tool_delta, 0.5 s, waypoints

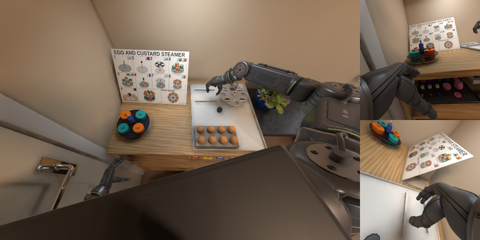R 189 521 487, 0 100 -1, -87 0 49, 40, tips 13 13 105, 20 65 105, 5 65 105, -9 34 55, -18 33 50. L -265 623 84, 48 78 41, 33 27 -90, 81, tips 13 10 103, 18 -89 104, 3 -90 105, -11 -90 102, -24 -88 86. Base. Head -15 60. Camera 631, 0 87 50, 100 0 0

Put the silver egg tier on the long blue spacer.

R362383537500500523501t500500500i500500500m500499500r500500500l500500500 L500500500500500500500 B500500500
